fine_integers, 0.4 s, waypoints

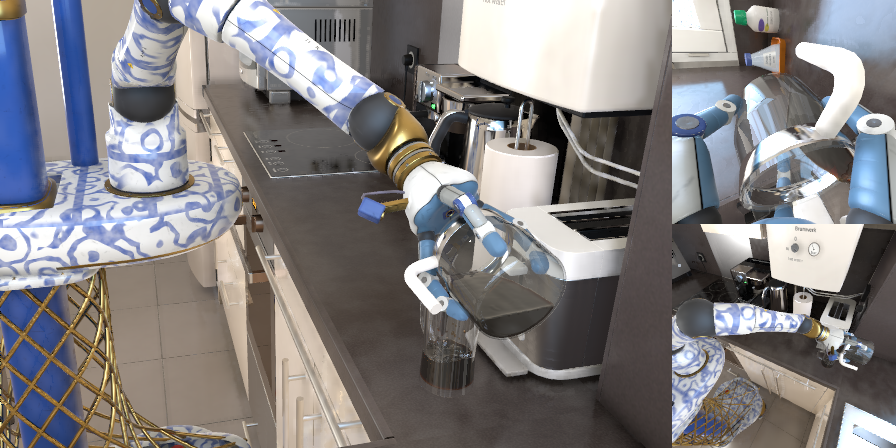R 392 -677 185, 23 -88 -42, 39 48 -78, 97, tips 0 -59 147, 48 27 146, -48 28 146. Camera 54 -1245 495, 26 89 -38, 96 -27 2
39229,-67693,18518,3165,23319,-13858,9713,0,-5929,14676,4780,2691,14646,-4812,2774,14637

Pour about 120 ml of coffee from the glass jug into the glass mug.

39219,-67356,18586,3162,23322,-13864,8251,0,-2378,14095,149,133,12955,-138,52,12942
